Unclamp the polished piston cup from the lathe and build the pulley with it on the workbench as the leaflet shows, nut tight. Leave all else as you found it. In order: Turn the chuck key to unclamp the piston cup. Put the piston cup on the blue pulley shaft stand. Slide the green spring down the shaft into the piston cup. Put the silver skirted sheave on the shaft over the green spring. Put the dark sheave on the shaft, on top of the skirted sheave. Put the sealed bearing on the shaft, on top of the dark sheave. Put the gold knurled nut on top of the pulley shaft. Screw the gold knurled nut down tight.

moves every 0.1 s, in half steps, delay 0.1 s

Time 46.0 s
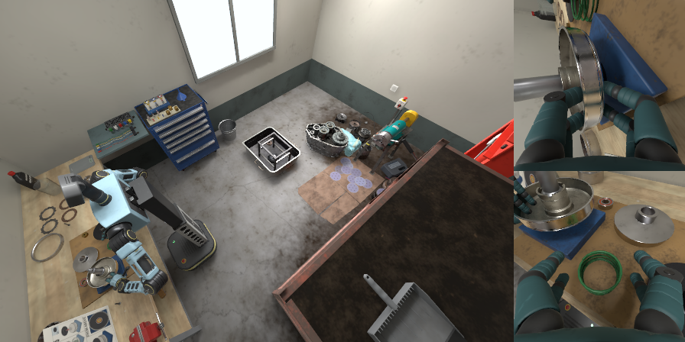C558 R219847330470557424407500537095t518444631i519555631m481555631r481445631e263797441 L243851273417547530545588487000t519509626i519494626m481493626r481507626e353784262

Le501506506
Le502506507
Le502506507
Le502506507
Le502506507
Le501506508
L502496501502500504500t499475481i501526484m501527483r501463458
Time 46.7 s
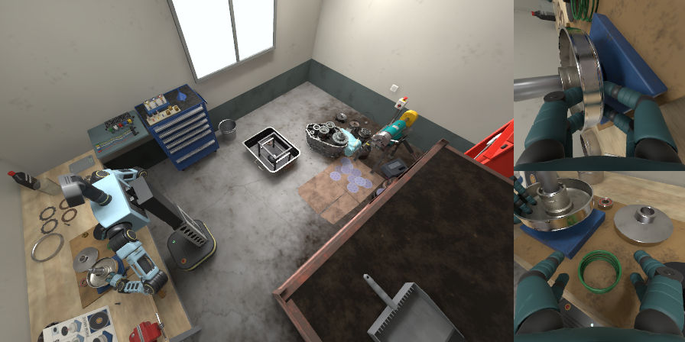C558 R219847331470557424407500537095t518444631i519555631m481555631r481445631e263796441 L243851273417547530545588487000t519509626i519494626m481493626r481507626e353784262

L500498503500500500500t500487492i501513493m501514493r500477483
L499494502t501500500i500499500m500499500r500501500
L497492503498500499500t501502500i500498500m500498500r500502500
L497490503t500504500i500496500m500496500r500504500
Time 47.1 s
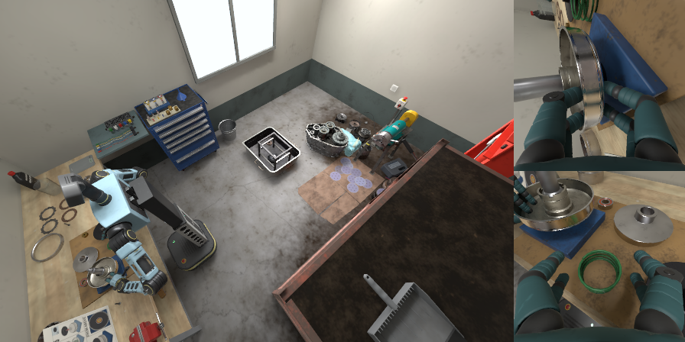C558 R219847331470557424407500537095t518444631i519555631m481555631r481445631e263796441 L243851273418548530546588487002t519511626i519492627m481491627r481510627e353783261

L495488503t500514502i500484502m500485502r500513502
L495488503t500521504i500477504m500479504r500521504
L496488505t500520504i500481504r500522504
L497490503t500509502m500489502r500512502
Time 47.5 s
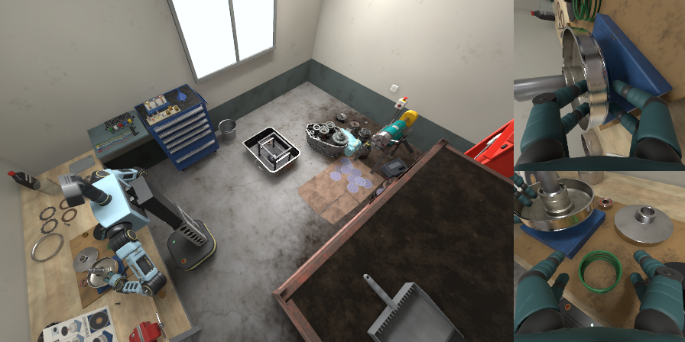C558 R219847331469557424407500537095t518444631i519555631m481555631r481445631e263796441 L243849274417548530546588487041t519531630i519474630m481474630r481528630e353782260

L508488499t500501501i500495501m500494501r500504501
L525484492
L544482487i500498500
L556478481
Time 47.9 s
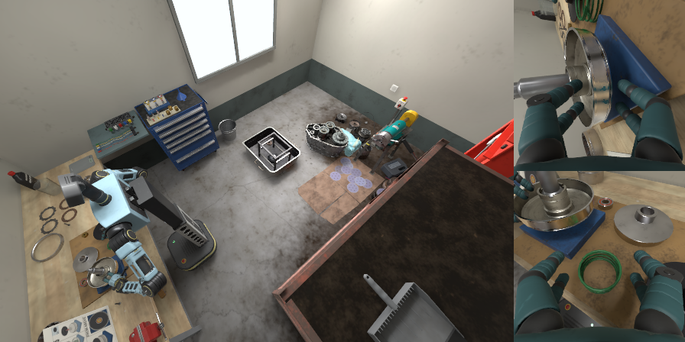C558 R219847331470557424407500537095t518444631i519555631m481555631r481445631e263796441 L246847272418548530546588487047t519532631i519469631m481469631r481532631e356780260

L558478482
L552480483
L537486489
L522492495
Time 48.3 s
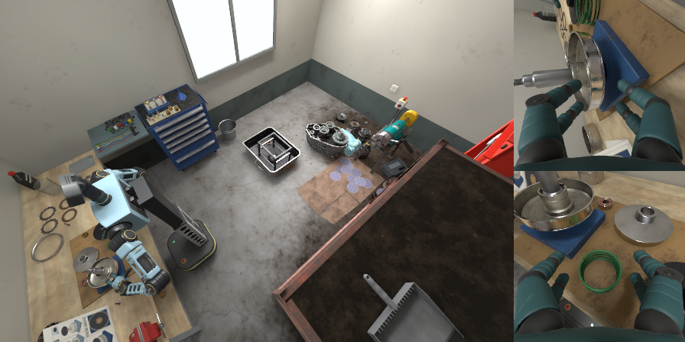C558 R219847331470557424407500537095t518444631i519555631m481555631r481445631e263796441 L254844270418548530546588487048t519532631i519468631m481468631r481532631e362774261

hold
hold
hold
hold
hold
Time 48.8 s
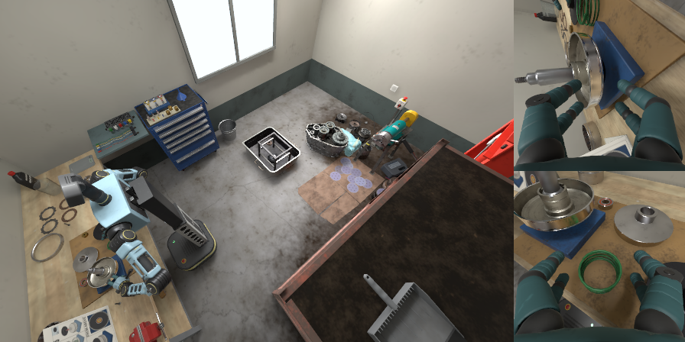C558 R219847331469557424407500537095t518444631i519555631m481555631r481445631e263796441 L255844269417548530546588487048t519532631i519468631m481468631r481532631e363774262

hold
L500498503
L501496506
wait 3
R500502500 L502496501
